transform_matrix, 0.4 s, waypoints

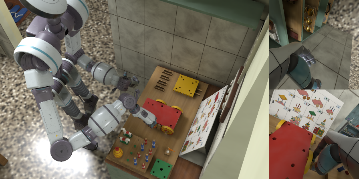R 622 -167 921, 9 4 -100, 96 -28 7, 4, tips 22 41 153, 24 75 155, 9 56 78. L 332 275 711, -44 83 -34, -71 -9 70, 56, tips 22 -19 153, 30 -96 155, 6 -96 154. Base. Camera 834 -949 2585, -19 50 -84, 95 31 -3
right matrix: 0.280 0.956 0.087 0.622 0.958 -0.284 0.037 -0.167 0.060 0.073 -0.996 0.921; gripper: 0.004; thumb: 0.022 0.041 0.153; index: 0.024 0.075 0.155; middle: 0.009 0.056 0.078
left matrix: -0.548 -0.712 -0.439 0.332 -0.550 -0.089 0.830 0.275 -0.630 0.696 -0.343 0.711; gripper: 0.056; thumb: 0.022 -0.019 0.153; index: 0.030 -0.096 0.155; middle: 0.006 -0.096 0.154
base: 0.000 0.000 0.000

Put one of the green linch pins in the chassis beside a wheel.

right matrix: 0.280 0.956 0.087 0.622 0.958 -0.284 0.037 -0.167 0.060 0.073 -0.996 0.924; gripper: 0.011; thumb: 0.023 0.035 0.153; index: 0.023 0.079 0.155
left matrix: -0.548 -0.712 -0.439 0.332 -0.550 -0.089 0.830 0.276 -0.630 0.696 -0.343 0.712; gripper: 0.057
